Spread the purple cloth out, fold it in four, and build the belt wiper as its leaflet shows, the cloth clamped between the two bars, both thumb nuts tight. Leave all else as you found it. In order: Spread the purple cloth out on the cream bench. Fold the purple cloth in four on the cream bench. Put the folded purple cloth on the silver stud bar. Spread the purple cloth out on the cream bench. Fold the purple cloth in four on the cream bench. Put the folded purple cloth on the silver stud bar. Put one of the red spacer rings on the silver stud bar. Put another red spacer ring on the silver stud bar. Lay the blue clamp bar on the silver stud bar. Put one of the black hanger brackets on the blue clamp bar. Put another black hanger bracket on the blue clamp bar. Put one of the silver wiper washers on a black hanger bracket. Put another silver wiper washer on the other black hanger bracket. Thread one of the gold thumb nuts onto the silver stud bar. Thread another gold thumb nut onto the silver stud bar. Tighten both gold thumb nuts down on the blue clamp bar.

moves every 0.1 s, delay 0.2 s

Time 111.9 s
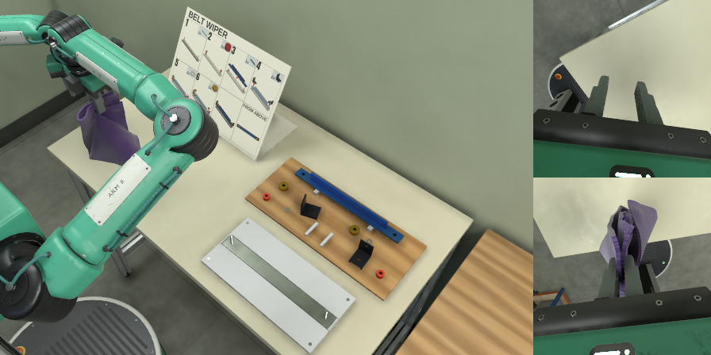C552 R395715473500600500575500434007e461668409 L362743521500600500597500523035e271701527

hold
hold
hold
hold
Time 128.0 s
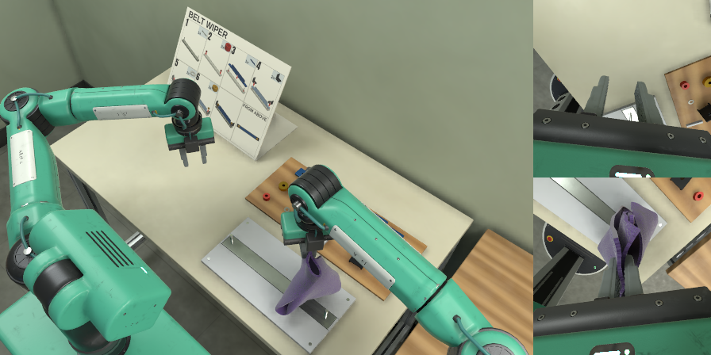C552 R522730377500600500598500518007e581689308 L448743457500600500597500523035e357702454

R487527510498516495500e492502525 L497499502
R483526512497521494500e488498532
R482525513497524493500
R481525514498524492500
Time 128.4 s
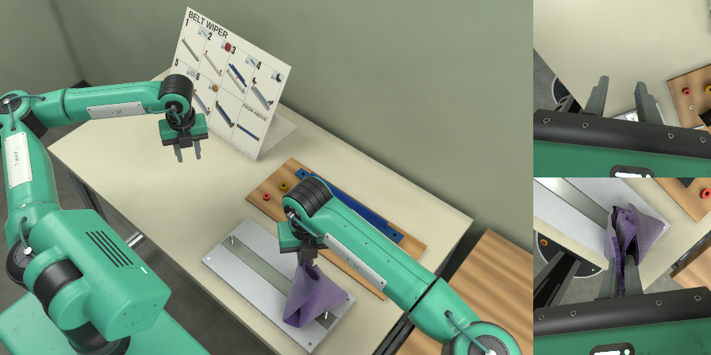C552 R518740380505600496600495502007e577691317 L447743459500600500597500523035e355702454

R480525514498523492500
R480525514497521491500
R480525515497519491500
R479524515497517491500
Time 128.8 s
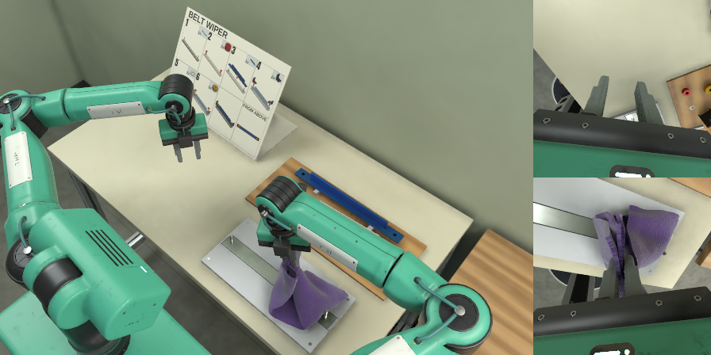C552 R510751386515598489594483470007e569692333 L447743459500600500597500523035e356702454

R479524514497515491500
R481522513498512492500
R482521513499510493500
R483520513499508494500
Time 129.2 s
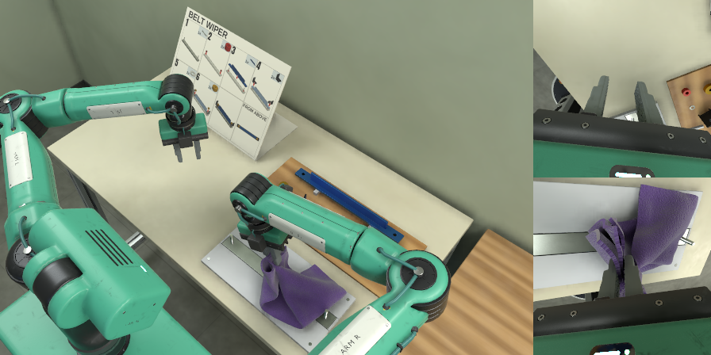C552 R502761393524595479581469450007e557695348 L447743459500600500597500523035e356702454

R483520512498507494500
R484518511498506495500
R486515509499505496500
R492508504500503497500
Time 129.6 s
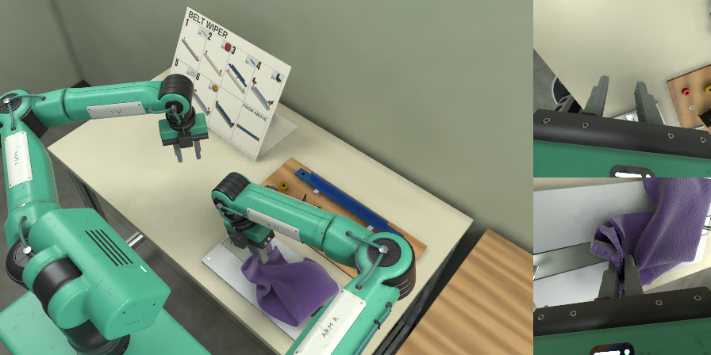C552 R495770399530592474571460443007e547700358 L447743459500600500597500523035e356702454

R497503500
hold
hold
hold
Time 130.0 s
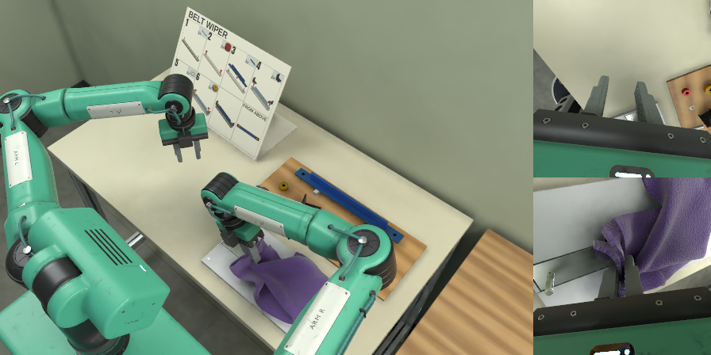C552 R492773401532590472568457440008e544701360 L447743459500600500597500523035e356702454

hold
R496500502501502500500
R492500505502504499500
R490500506502505499500
R490500506501504499500
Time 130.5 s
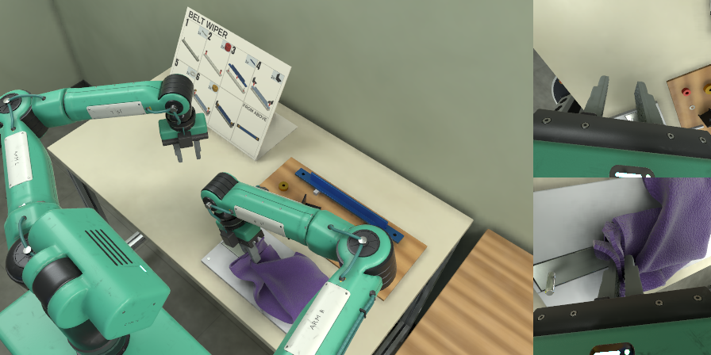C552 R491773402532591472567458439008e542701361 L447743459500600500597500523035e356702454

R494500503501503499500
R498500500
hold
hold
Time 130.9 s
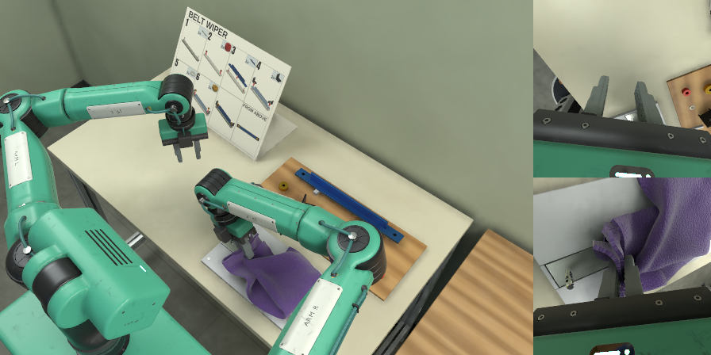C552 R488774404532590472563457435008e540702363 L446743459500600500597500523035e356702454

hold
R500499499500500500514
hold
hold
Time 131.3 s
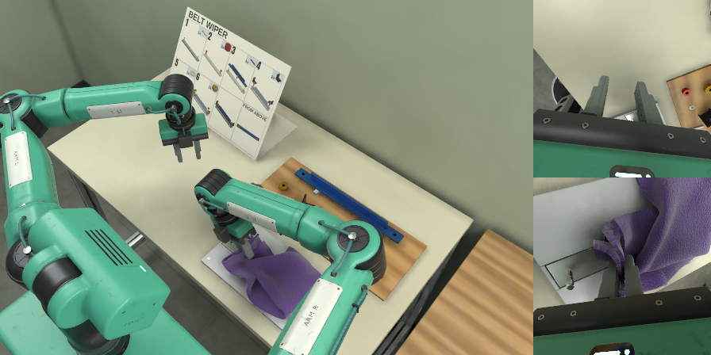C552 R488774404532590472563457435008e540702363 L447743459500600500597500523035e356702454

hold
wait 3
R499496500
R498493501
R497490501
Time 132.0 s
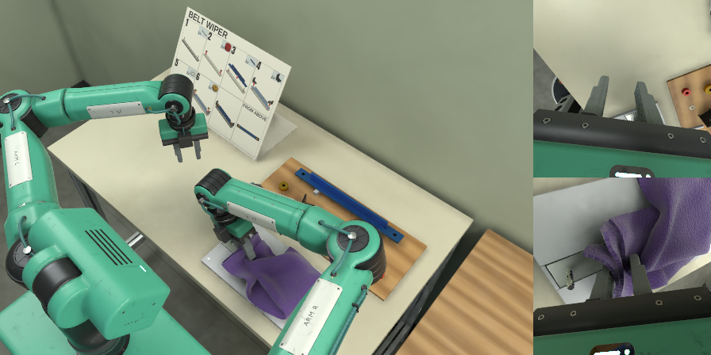C552 R488773404532590472563457435022e539701363 L447743459500600500597500523035e356702454

R497491501
R498494500
hold
hold
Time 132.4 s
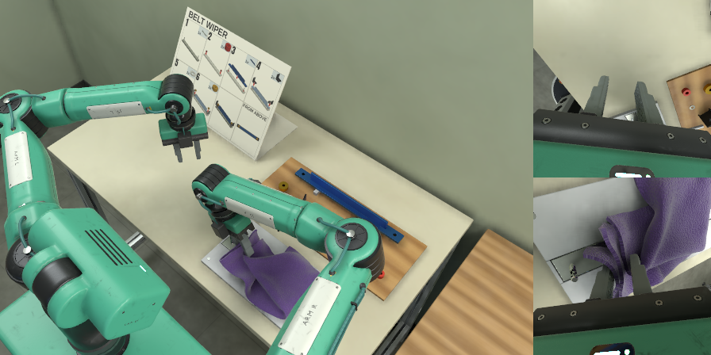C552 R487770405532590472563457435022e539700364 L447743459500600500597500523035e356702454

hold
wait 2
R499495500502500502500e501496499
R497491502503500503500
R497489502503500504500
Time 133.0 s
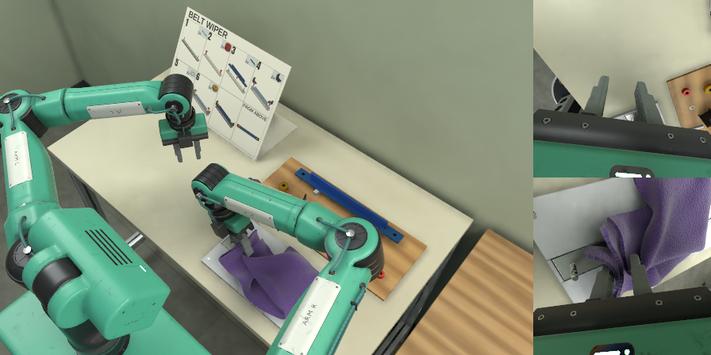C552 R486770405531591473563459435022e539699363 L447743459500600500597500523035e356702454

R497491501503500504500
R498494500
hold
hold
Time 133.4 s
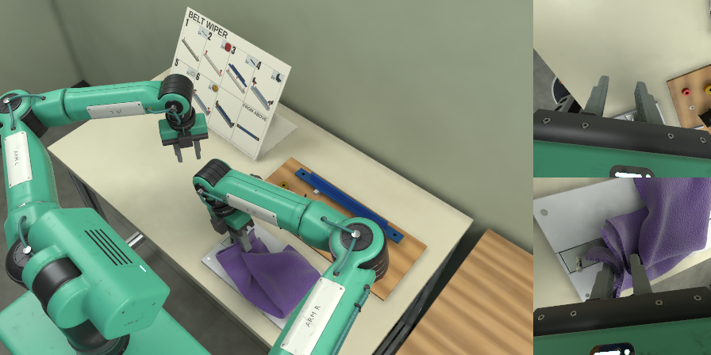C552 R485766406527593476565464433022e541697362 L447743459500600500597500523035e356702454

hold
hold
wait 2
R500499499500500500522
hold
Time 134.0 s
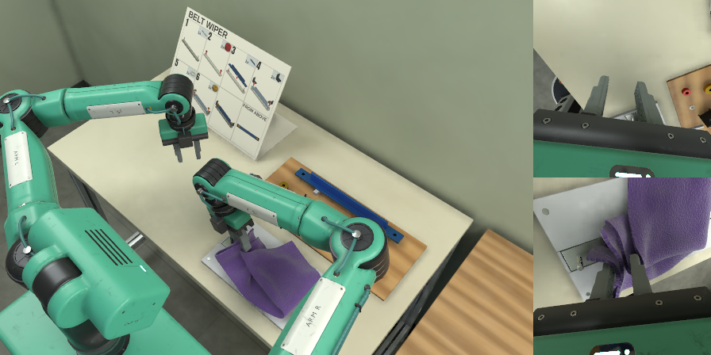C552 R485766406527593476565464433022e540697362 L447743459500600500597500523035e356702454

hold
hold
hold
hold
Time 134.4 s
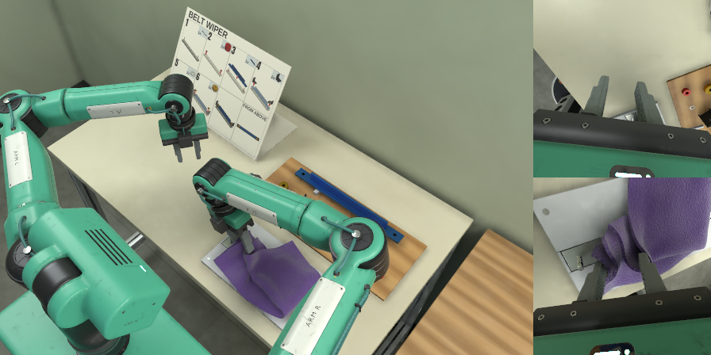C552 R485766406527593476565464433044e540697362 L447743459500600500597500523035e356702454

R501495498502501501508
R502485497504502503500
R503474497507505506500
R504465496510511508500
R506465497511520508500
R507476498508532506500
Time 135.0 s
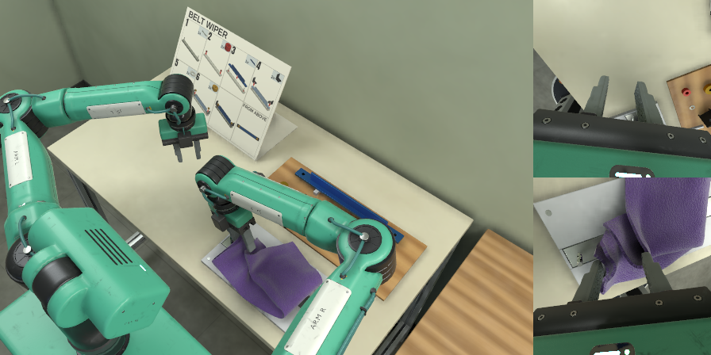C552 R486759406520596482563473428052e547693357 L447743459500600500597500523035e356702454

R507489499505543504500
R508496501504552502500e512495487
R509499501504556501500
R510499501504557500500
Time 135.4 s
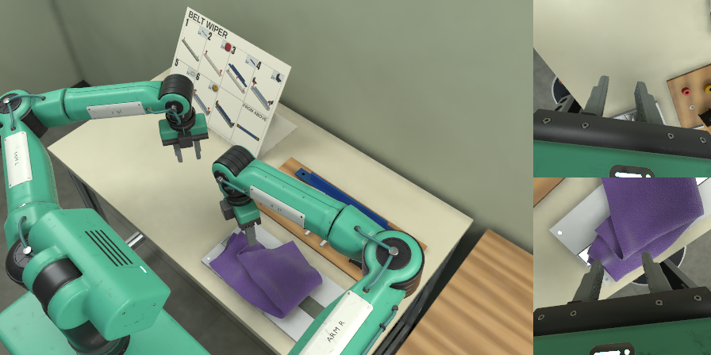C552 R488751405505599487521486403052e554691350 L447743459500600500597500523035e356702454

R510500501504557499500
R511499502503558498500
R511499502503558498500e506487489
R511499502503557497500
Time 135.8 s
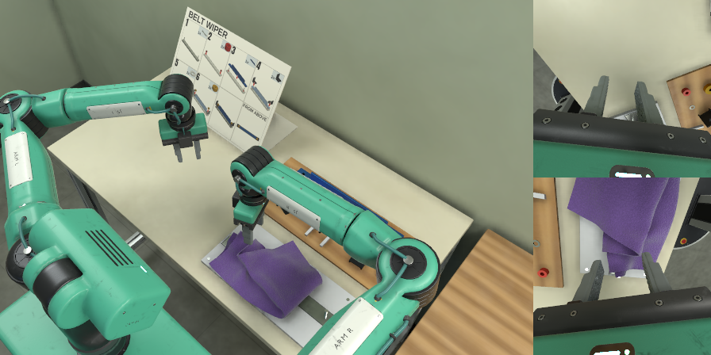C552 R493751407497600492444492418052e559688345 L447743459500600500597500523035e356702454

R511499501502557497500
R512500501501557497500
R513499501500558496500
R512499500499558496500e494483499
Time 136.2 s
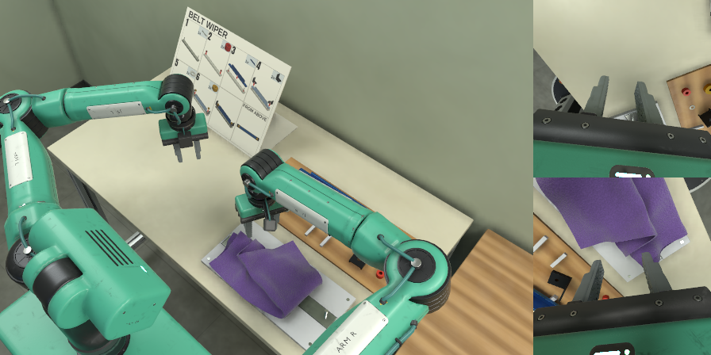C552 R498751408498600499400498496052e560682341 L447743459500600500597500523035e356702454

R512499500499558496500e492482500
R512499500498557496500e493485500
R511499499497556497500e493488501
R511500499497555498500
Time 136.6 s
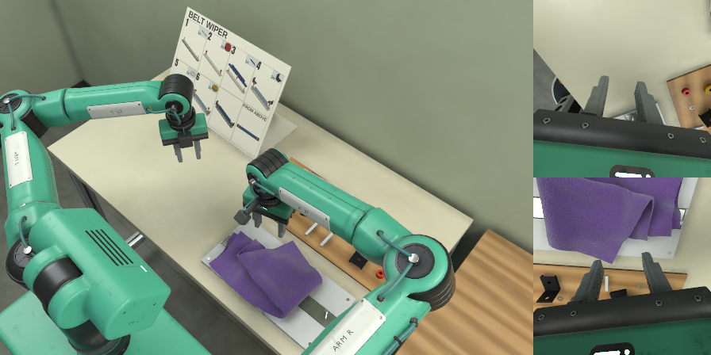C552 R502751409502600498423503564052e557675340 L446743459500600500597500523035e356702454

R512505499497549498500
R516515499497538499500
R517524500498526500500
R517526500499513500500
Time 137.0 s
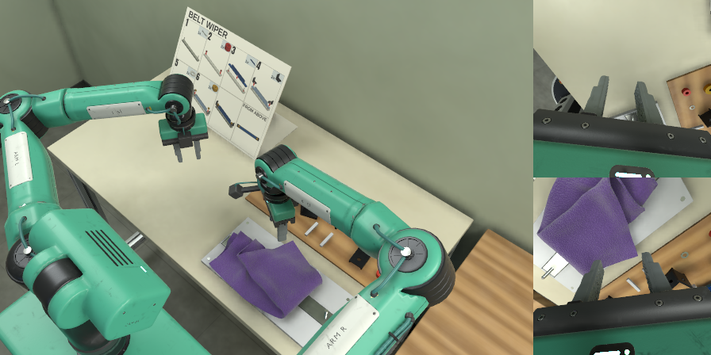C552 R507752409501600492486508599052e556672340 L447743459500600500597500523035e356702454

R512520499
R506510499
hold
hold
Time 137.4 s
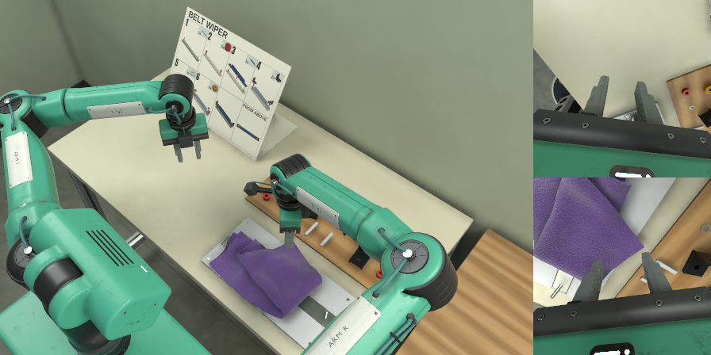C552 R513762410499600490503510599052e558677340 L447743459500600500597500523035e356703454

hold
R501508500500503500495
R501517502500507500500
R502525503500510500500
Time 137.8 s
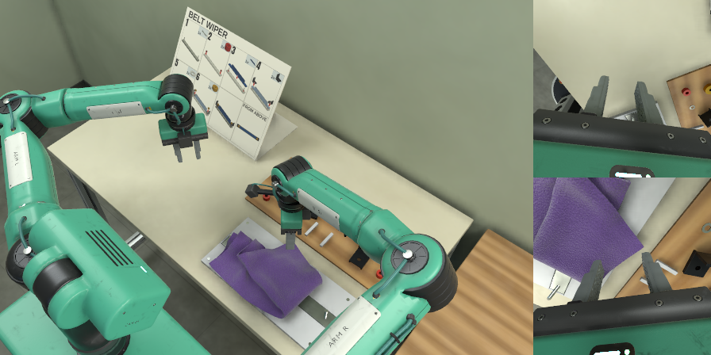C552 R513762410500600490503510600052e558677341 L447743459500600500597500523035e356703454

R502526504500510500500
R502524503500508500500
R501520502500505500500
R500515500500503500500
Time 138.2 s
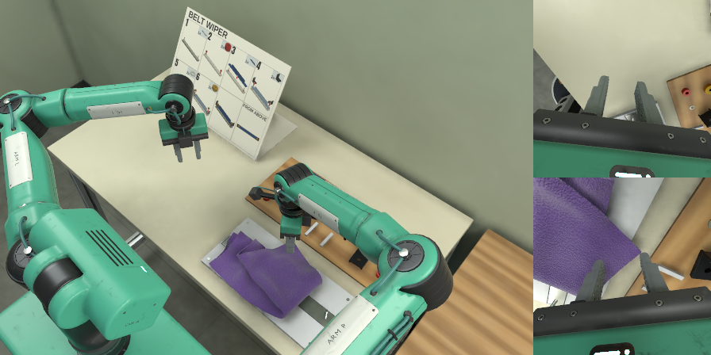C552 R514773412498599490516510598047e558683344 L447743459500600500597500523035e356703454

R500513499
R500507499
hold
hold
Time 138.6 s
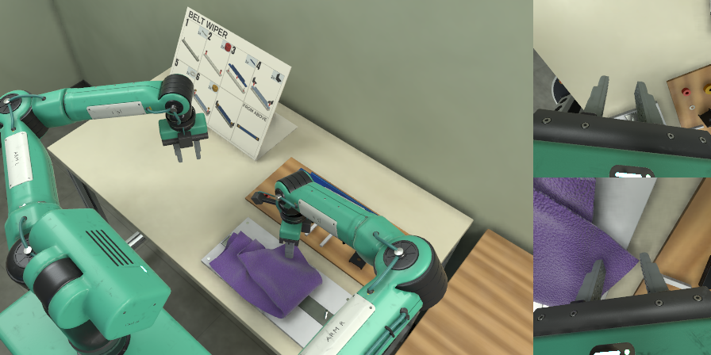C552 R515779412498599490520511597047e558686345 L447743459500600500597500523035e356702454

hold
R499502496501500500490
R499502494501500500490
R499502493500500500490
R499502494500500500490
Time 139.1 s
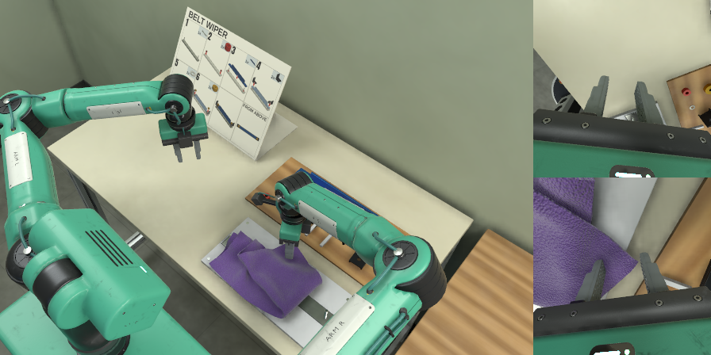C552 R514779412498599490520510597038e558686345 L447743459500600500597500523035e356702454

R499502493500500500490
R499502493501500500490
R499502492501500500490
R498502492500499500491
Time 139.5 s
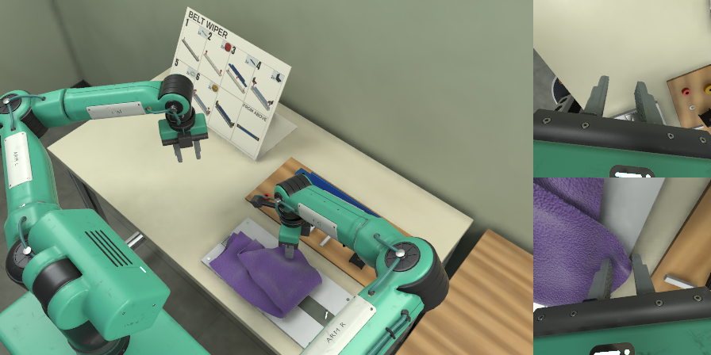C552 R514779410498599490520510597018e558685344 L447743459500600500597500523035e356703454

R499502494500499500492
R500503497500500500495
hold
hold
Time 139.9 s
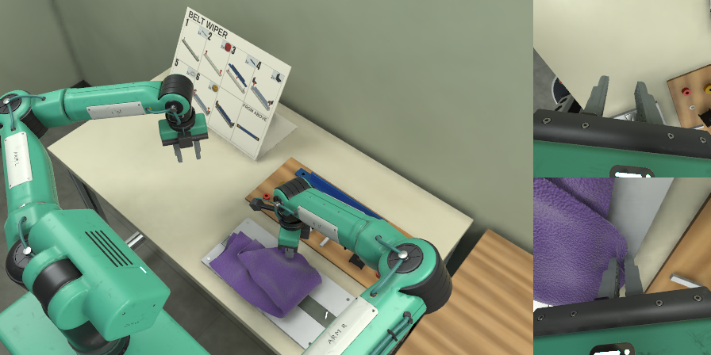C552 R514779408499600490520510598005e559684343 L446743459500600500597500523035e356703454

hold
R498492497501497500500
R496480494502495500500
R493464492504492500490e501476488
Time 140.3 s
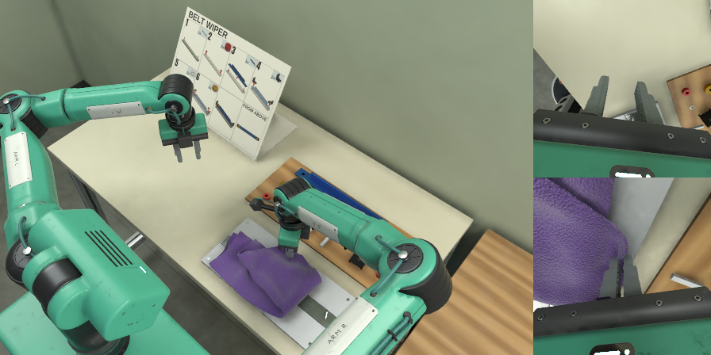C552 R514778408499600490519510598005e559684343 L447743459500600500597500523035e356703454

R491453489504489499500
R490447488504487499500
R490447489504485499500
R490447491503481499500
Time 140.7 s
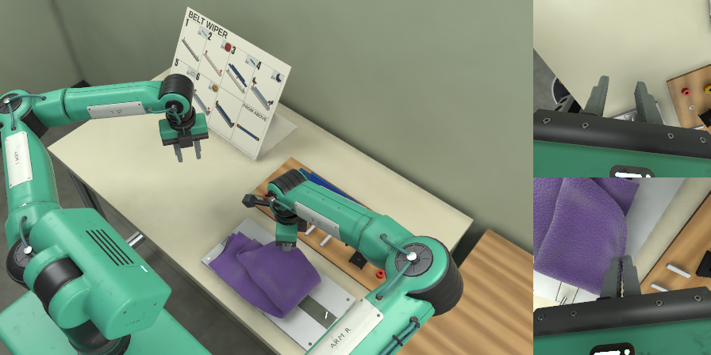C552 R510761404501600496504504600004e560672337 L446743459500600500597500523035e356702454

R489447492502477498500
R489446494501471497500
R489446495500467495500
R489446496500465495500
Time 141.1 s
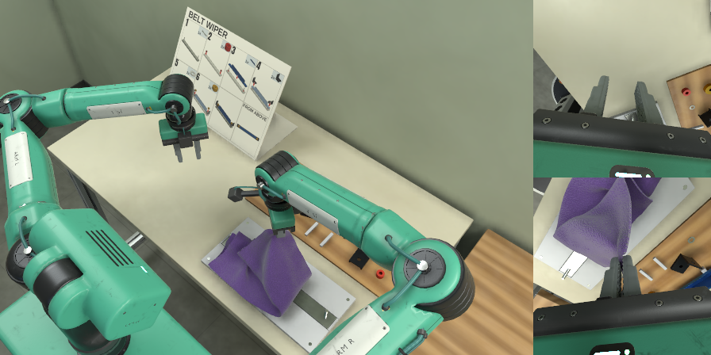C552 R506739401504600500472501596004e559663331 L447743459500600500597500523035e356702454

R489447497501464494500
R489447497501463495500
R488447497501463495500
R489451498500464495500
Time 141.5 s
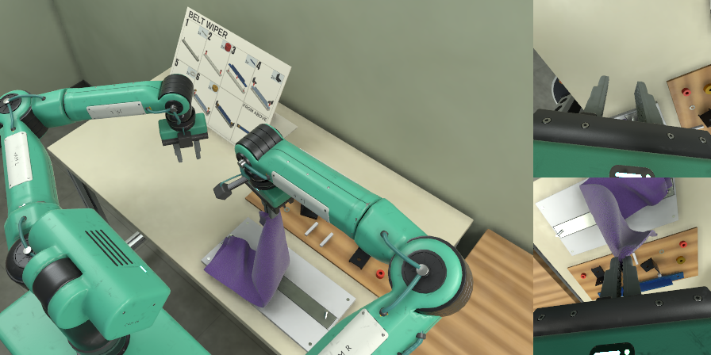C552 R500714400511599506424505565004e555655328 L447743459500600500597500523035e356702454

R490455498498464494500e489488501
R491458498497464493500
R492461498496464492500
R494465499495466490500
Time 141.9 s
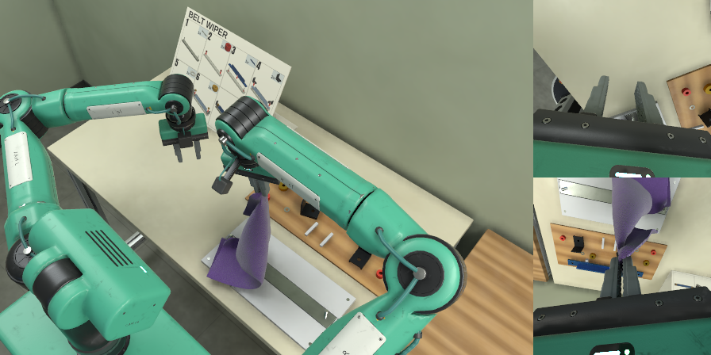C552 R496697400515598510404512525004e551650327 L447743459500600500597500523035e356702454

R494466500495466489500e484488505
R494467500497467488500e480479497
R494467500498466487500e482479493
R494467500500466487500e484479490
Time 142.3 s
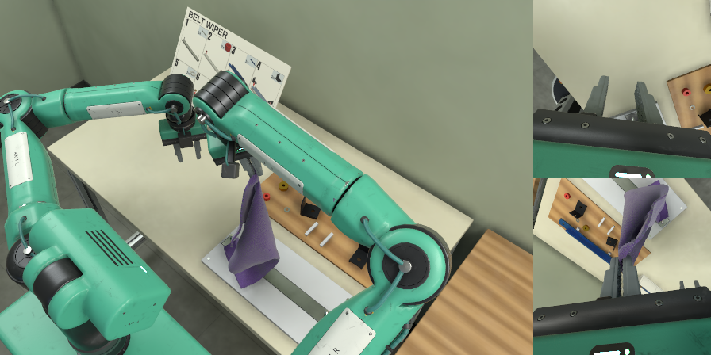C552 R494683400524596513407526476004e544644328 L447743459500600500597500523035e356702454

R495468501501467488500e487481487
R495468502501467488500e491486489
R495470501499468488500
R495474501497471489500
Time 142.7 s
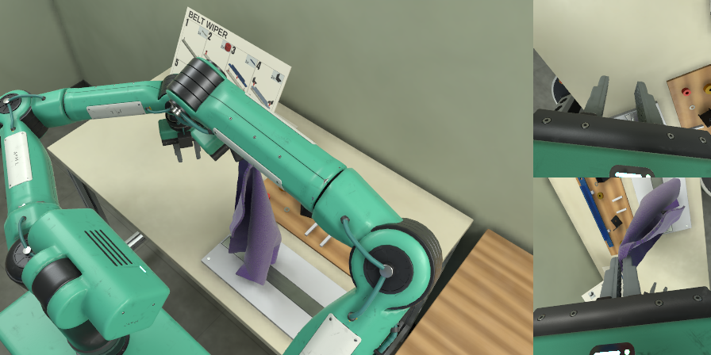C552 R491670401531591527434541437004e539636323 L447743459500600500597500523035e356702454

R496478501495474489500e492492497
R498481500494477488500e487487494
R498481499493478487500e487489496
R498482499493478486500e488492497
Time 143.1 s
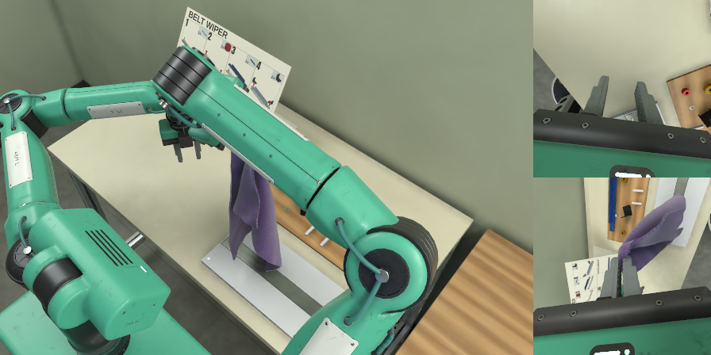C552 R490660402534588534470544416004e536633321 L447743459500600500597500523035e356702454

R498482500495478486500e486488492
R499482500497479486500e488489491
R498481500498479486500e494493494
R498483500499481486500
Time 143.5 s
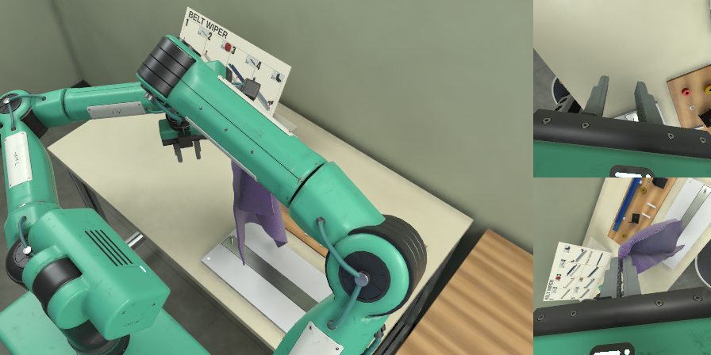C552 R489653403540583539506540409004e531628318 L447743459500600500597500523035e356702454

R499486501501484488500
R499491500501490493500
hold
hold
